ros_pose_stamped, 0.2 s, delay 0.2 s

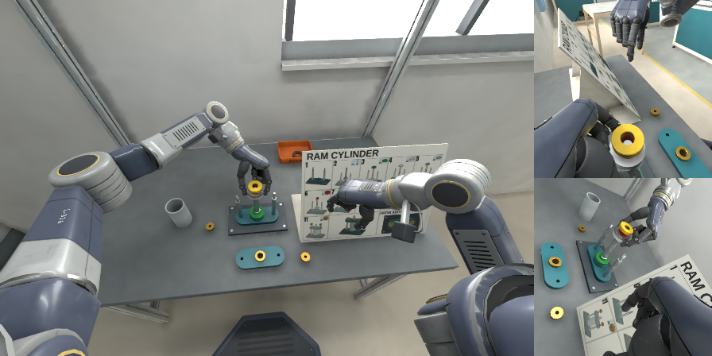R 347 -222 192, 0 0 -100, 71 71 0, 37, tips 15 11 124, 15 83 126, 6 43 74, -10 40 66, -21 39 60. L 468 -5 161, -54 4 -84, 8 100 0, 28, tips 14 -16 124, 15 -74 125, 6 -45 63, -10 -43 56, -22 -42 51. Base. Head -5 50. Camera 111 -8 647, 64 -5 -77, -9 -100 0
right_pose: {position: {x: 0.3474, y: -0.2221, z: 0.1923}, orientation: {x: 0.382, y: 0.924, z: 0.001, w: 0.001}}
right_gripper: {position: 0.0373}
right_thumb: {thumb_x: 0.0150, thumb_y: 0.0107, thumb_z: 0.1244}
right_index: {index_x: 0.0148, index_y: 0.0827, index_z: 0.1256}
right_middle: {middle_x: 0.0062, middle_y: 0.0434, middle_z: 0.0744}
right_ring: {ring_x: -0.0097, ring_y: 0.0405, ring_z: 0.0663}
right_little: {little_x: -0.0213, little_y: 0.0391, little_z: 0.0596}
left_pose: {position: {x: 0.4684, y: -0.0052, z: 0.1607}, orientation: {x: -0.037, y: -0.958, z: -0.011, w: 0.283}}
left_gripper: {position: 0.0282}
left_thumb: {thumb_x: 0.0140, thumb_y: -0.0162, thumb_z: 0.1241}
left_index: {index_x: 0.0150, index_y: -0.0739, index_z: 0.1252}
left_middle: {middle_x: 0.0065, middle_y: -0.0448, middle_z: 0.0628}
left_ring: {ring_x: -0.0098, ring_y: -0.0430, ring_z: 0.0559}
left_little: {little_x: -0.0218, little_y: -0.0417, little_z: 0.0507}
base: {forward: 0.0000, left: 0.0000, turn_left: 0.000}
head: {pan: -0.086, tilt: 0.872}

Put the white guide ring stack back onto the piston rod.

right_pose: {position: {x: 0.3471, y: -0.2220, z: 0.1924}, orientation: {x: 0.382, y: 0.924, z: 0.000, w: 0.001}}
right_gripper: {position: 0.0378}
right_thumb: {thumb_x: 0.0151, thumb_y: 0.0108, thumb_z: 0.1244}
right_middle: {middle_x: 0.0062, middle_y: 0.0434, middle_z: 0.0747}
right_ring: {ring_x: -0.0097, ring_y: 0.0406, ring_z: 0.0663}
right_little: {little_x: -0.0211, little_y: 0.0394, little_z: 0.0600}
left_pose: {position: {x: 0.4685, y: -0.0055, z: 0.1191}, orientation: {x: -0.037, y: -0.959, z: -0.012, w: 0.282}}
left_gripper: {position: 0.0129}
left_thumb: {thumb_x: 0.0154, thumb_y: -0.0302, thumb_z: 0.1221}
left_index: {index_x: 0.0166, index_y: -0.0603, index_z: 0.1224}
left_middle: {middle_x: 0.0064, middle_y: -0.0444, middle_z: 0.0633}
left_ring: {ring_x: -0.0100, ring_y: -0.0428, ring_z: 0.0559}
left_little: {little_x: -0.0215, little_y: -0.0417, little_z: 0.0506}
base: {forward: 0.0002, left: -0.0002, turn_left: 0.000}
